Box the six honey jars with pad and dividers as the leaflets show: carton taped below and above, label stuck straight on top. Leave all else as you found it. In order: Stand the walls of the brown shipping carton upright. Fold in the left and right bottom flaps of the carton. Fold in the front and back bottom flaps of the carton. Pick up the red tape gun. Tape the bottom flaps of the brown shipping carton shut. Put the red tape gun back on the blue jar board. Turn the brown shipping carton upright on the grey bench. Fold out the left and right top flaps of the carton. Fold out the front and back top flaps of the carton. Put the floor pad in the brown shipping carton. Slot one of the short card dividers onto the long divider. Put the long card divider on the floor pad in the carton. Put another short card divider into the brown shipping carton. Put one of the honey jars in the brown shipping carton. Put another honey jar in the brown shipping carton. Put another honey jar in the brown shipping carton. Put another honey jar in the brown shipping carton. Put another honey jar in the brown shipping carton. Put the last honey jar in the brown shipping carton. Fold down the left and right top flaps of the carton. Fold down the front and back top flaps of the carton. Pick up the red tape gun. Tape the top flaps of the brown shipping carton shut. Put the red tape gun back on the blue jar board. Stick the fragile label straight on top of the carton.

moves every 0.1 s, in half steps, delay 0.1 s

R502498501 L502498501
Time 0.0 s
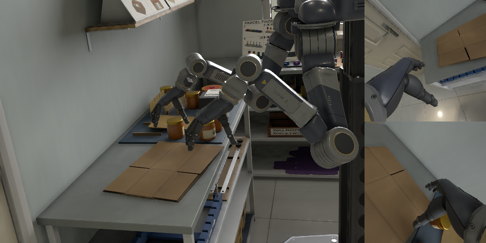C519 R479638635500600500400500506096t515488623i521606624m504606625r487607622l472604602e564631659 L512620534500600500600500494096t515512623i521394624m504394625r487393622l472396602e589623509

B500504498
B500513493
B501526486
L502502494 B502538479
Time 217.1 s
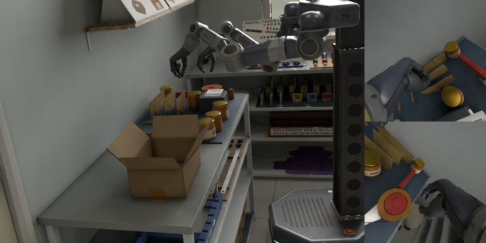C519 R523635816500600500401500513023t515528624i524565625m507566625r490540566l478539560e608634819 L489624762500600500596501472000t515458624i524450625m506450625r490460565l479461559e547594684

R501498496 L493526478t500503500i500495500m500495500r500500501l500500501
L493530476500498500500t500510501i501490500m500488501
L491530477t500508501i500493500m500492501
L491528477t500511501i500490501m500490501
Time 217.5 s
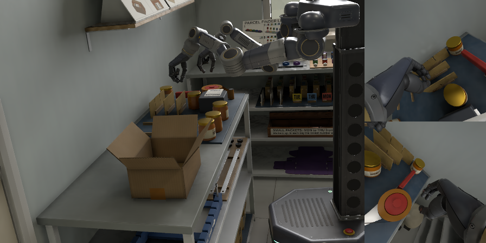C519 R523634815500600500401500513023t515528624i524565625m507566625r490540566l478539560e608634819 L487630757500600500596500473006t515463624i524443625m506442625r490460566l478461559e546598681

L494530477500498500500t500505500i500495500m500495500
L493530476t500508500i500492500m500492500
L493526478
hold
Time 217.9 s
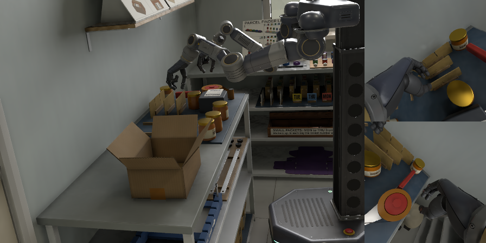C519 R523634815500600500401500513023t515528624i524565625m507566625r490540566l478539560e608634819 L485637753500600500596500474024t515472624i524434625m506433625r490460566l478461559e546602677

L501502496
hold
hold
L501522498
L501542498
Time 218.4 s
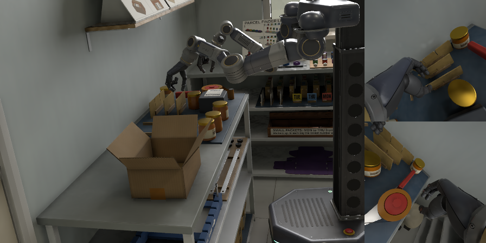C519 R523634815500600500401500513023t515528624i524565625m507566625r490540566l478539560e608634819 L484638752500600500596500474028t515475624i524432625m506431626r490460566l478461559e546603676

L501544498
L501534498
L503528499e502506501
L503526499
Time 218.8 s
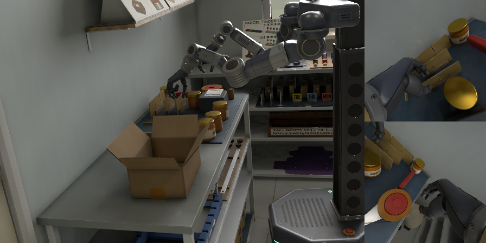C519 R523634815500600500401500513023t515528624i524565625m507566625r490540566l478539560e608634819 L484648752500600500596500474028t515475624i524432625m506431626r490460566l478461559e547608676

L502516497
L502504497
hold
Lt500496500i500505500m500505500
Lt500495500m500506500
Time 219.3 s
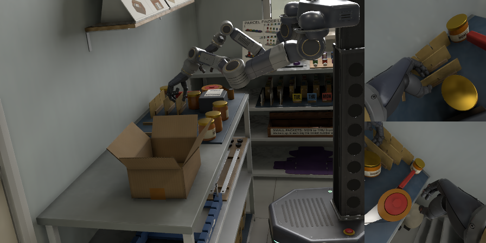C519 R523634815500600500401500513023t515528624i524565625m507566625r490540566l478539560e608634819 L484651752500600500596500474028t515475624i524432625m506431626r490460566l478461559e548609675

Lt500495500i500506500m500506500
Lt500496500i500506500m500506500
Lt500496500i500506500m500506500
Lt500496500i500506500m500506500
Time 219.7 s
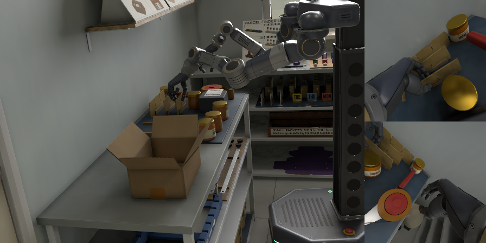C519 R523634815500600500401500513023t515528624i524565625m507566625r490540566l478539560e608634819 L484651752500600500596500474016t515469624i524439626m506439626r490460566l478461559e548609675

Lt500496500i500506500m500506500
Lt500496500i500506500m500506500
Lt500496500i500505499m500505499
Lt500495500
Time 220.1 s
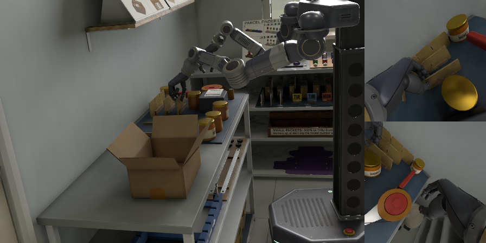C519 R523634815500600500401500513023t515528624i524565625m507566625r490540566l478539560e608634819 L484650752500600500596500474003t515464624i524446626m506446626r490460566l478461559e548609675

Lt500496499i499503499m500503499
Lt501488496i498506498m499506497r500500498l501499498
Lt502481492i497510496m499510495r500500497
Lt502480491i497511495m499511494r500500497l501500497
Lt502480492i497512496m499512494r500500497l500500498
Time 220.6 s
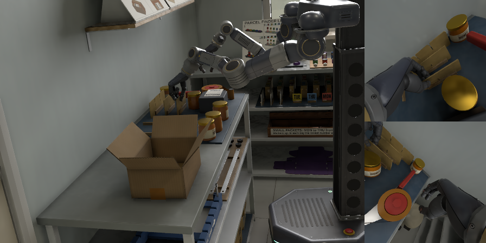C519 R523634815500600500401500513023t515528624i524565625m507566625r490540566l478539560e608634819 L484650752500600500596500474000t515462624i524448625m506448626r490460564l479460558e548609675

Lt502480492i497511496m499511494r500500497l500500498
Lr500500497l500500498
Lt502479491r500500497l500499498
hold
